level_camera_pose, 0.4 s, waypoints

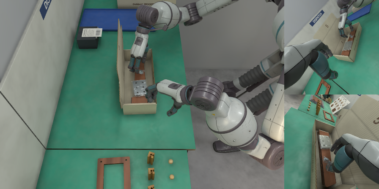R -14 904 858, 0 100 0, -47 0 -88, 57, tips 21 20 153, 30 99 154, 6 95 154. L 74 784 529, -25 97 0, 71 18 -68, 69, tips 21 -13 153, 30 -103 155, 6 -103 154. Base. Camera 1790, 0 80 59, 100 0 0
R496726465500600500453500412057t500500500i500500500m500500500 L518696382475597500571518432069t500500500i500500500m500500500 B500500500

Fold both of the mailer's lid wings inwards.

R498715465500600500453500412056i501497500 Lt500501500i500501499
